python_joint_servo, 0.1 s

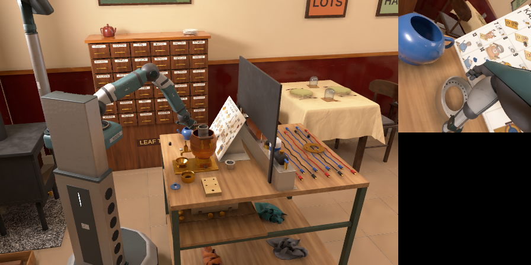R joints 38 61 91 -11 -10, 564 -378 35, -4 -11 -99, 87 -49 2, 96, tips 15 -17 120, 21 111 121, 4 111 122. Torso joints 703. Base. Camera -1167 -1005 974, 85 31 -43, 34 -94 -1
arm.servo_j([0.657, 1.065, 1.595, -0.192, -0.183])
arm.gripper.move(0.096)
arm.move_thumb(0.015, -0.017, 0.120)
arm.move_index(0.021, 0.111, 0.121)
arm.move_middle(0.004, 0.111, 0.122)
torso.move(0.703)
base.move(0.000, 0.000, 0.000)

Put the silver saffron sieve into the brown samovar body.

arm.servo_j([0.657, 1.078, 1.588, -0.198, -0.183])
arm.move_thumb(0.015, -0.018, 0.120)
